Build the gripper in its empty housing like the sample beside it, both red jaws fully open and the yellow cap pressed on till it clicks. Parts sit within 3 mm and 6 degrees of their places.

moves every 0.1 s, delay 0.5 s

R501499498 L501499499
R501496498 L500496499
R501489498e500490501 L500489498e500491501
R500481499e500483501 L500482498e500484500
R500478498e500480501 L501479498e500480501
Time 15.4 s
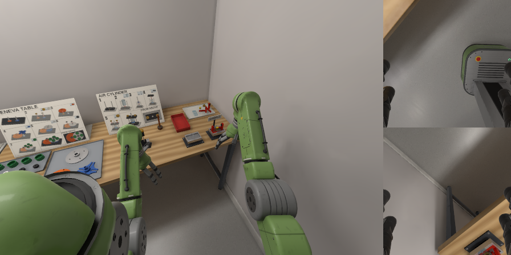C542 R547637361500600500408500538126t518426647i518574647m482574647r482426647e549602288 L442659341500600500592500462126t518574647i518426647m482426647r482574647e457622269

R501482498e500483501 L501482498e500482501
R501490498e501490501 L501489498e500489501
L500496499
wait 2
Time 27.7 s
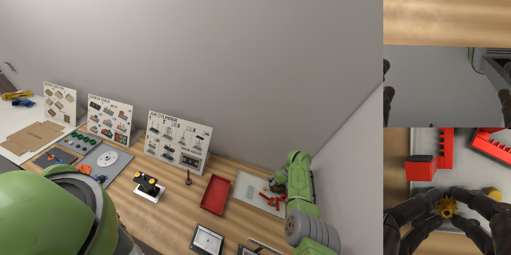C542 R613697343500600500404500526008t518489647i518513647m482511647r482487646e579624275 L409660298500600500592500462126t518574647i518426647m482426647r482574647e465625253

Rt500509497i500491496m500489496r500505497
R500499499t500508498
R500491499r500507497
R498481498m500492497
R491468496500497500500
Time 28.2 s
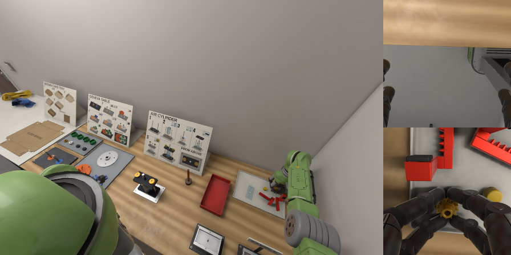C542 R613697343500600500404500526001t519491646i518508647m482510646r482493647e579624275 L409660298500600500592500462126t518574647i518426647m482426647r482574647e465625253

R480462492500492500500
R464465486500486500500
R450475481500481500500
R444485477499479500500
R443490476499478501500
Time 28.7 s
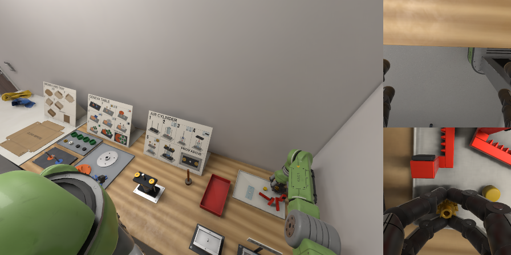C542 R613694343500600500404500526000t519494646i518506646m482507646r482493646e578624274 L409659298500600500592500462126t518574647i518426647m482426647r482574647e464625253

R443493475498477501500
R443494474499477501500
R444494472499477501500
R445493470499477501500
R446493468499477500500
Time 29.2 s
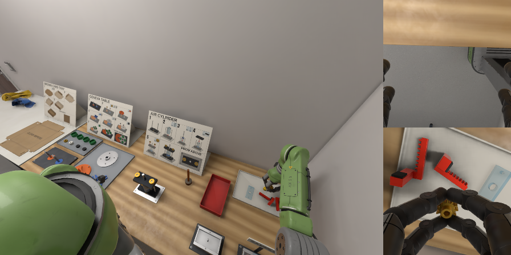C542 R595679336501600501400501501000t519494646i518506646m482507646r482493646e567628264 L409659298500600500592500462126t518574647i518426647m482426647r482574647e465625253

R446493466499477500500
R447493465499477501500
R448493464499477501500
R449494463499477501500
R451494462499477501500
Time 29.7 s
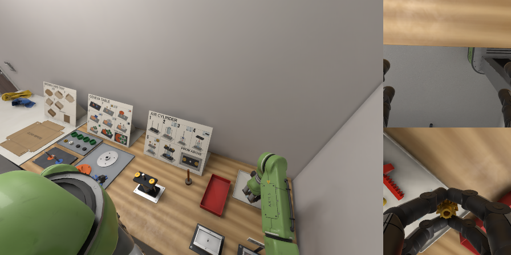C542 R566676322500600501407501462000t519494646i518506646m482507646r482493646e554631247 L409660298500600500592500462126t518574647i518426647m482426647r482574647e465625253

R452494461498477501500
R454497461499478501500
R459507464499481501500
R503500500500500500500
hold
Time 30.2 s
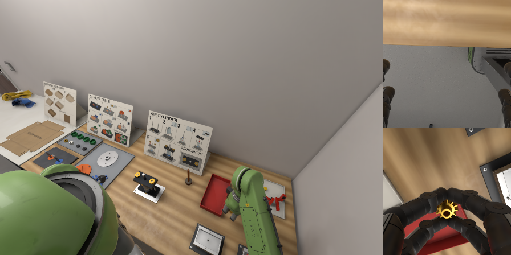C542 R540672304501600501430502429000t519494646i518506646m482507646r482493646e549630230 L409660299500600500592500462126t518574647i518426647m482426647r482574647e465625254

R503499499500500501500
R499500499
hold
hold
R502499499 B499501499
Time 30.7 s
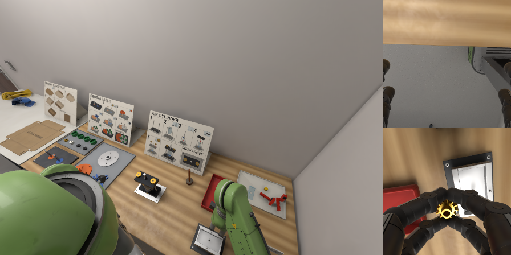C542 R528670294501600501447501415000t519494646i518506646m482507646r482493646e551629223 L410660298500600500592500462126t518574647i518426647m482426647r482574647e467625253

R505499499 B498503499
R508499499 B497506500
R509499500 B496508500
R510500500 B495511500
R512500500 B494512500
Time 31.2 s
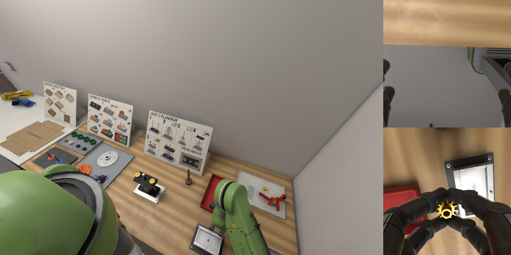C542 R527670294500600501447501415000t519494646i518506646m482507646r482493646e550629223 L409660298500600500592500462126t518574647i518426647m482426647r482574647e465625253

R513500500 B494514500
R514499501 B493514500
R515500500 B493514500
R515500500 B493512500
R514499500 B494511500
